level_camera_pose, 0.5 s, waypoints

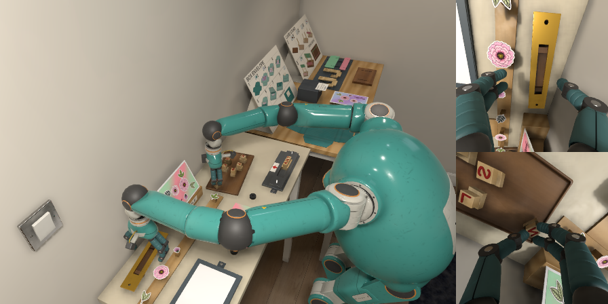R -78 934 998, -1 100 -1, 23 0 -97, 8, tips 0 -13 144, 12 15 147, -12 8 144. L -275 901 652, -4 100 1, -95 -4 32, 82, tips 0 50 145, 12 -49 147, -12 -49 147. Base. Camera 976, -2 62 78, 100 3 0
R481734499499600499523500403008t500500500i500500500m500500500 L431725413496600501405496532082t500500500i500500500m500500500 B500500500

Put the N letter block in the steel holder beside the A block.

R493722503499600499531499405000t500505498i500492497 Lt500501500i500500499m500500499
